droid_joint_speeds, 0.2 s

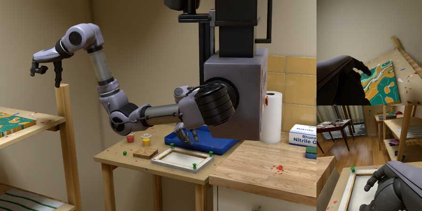R joints -13 70 99 113 -88 -42, 265 -442 87, -61 19 -77, 47 87 -16, 15, tips 14 25 125, 22 67 126, 5 44 74, -11 40 65, -27 38 59. L joints 68 -16 97 -15 -108 2, 632 168 521, 34 -6 -94, -94 -4 -34, 59, tips 15 4 124, 25 -97 125, 5 -43 74, -11 -40 66, -27 -38 60. Torso joints 591. Base. Camera -187 1418 837, 30 -91 -29, -95 -30 -4

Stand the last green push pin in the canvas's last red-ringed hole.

[0.77, -0.55, -0.40, -0.47, -0.06, 0.66, 0.85, 0.000, 0.000, 0.000, 0.000, 0.000, 0.000, 0.000, 0.000, 0.000, 0.000, 0.000, 0.000, 0.000, 0.000, 0.000, 0.00, 0.00, 0.00, 0.00, 0.00, 0.00, 0.38, 0.000, 0.000, 0.000, 0.000, 0.000, 0.000, 0.000, 0.000, 0.000, 0.000, 0.000, 0.000, 0.000, 0.000, 0.000, 0.000, 0.000, 0.000, 0.00]
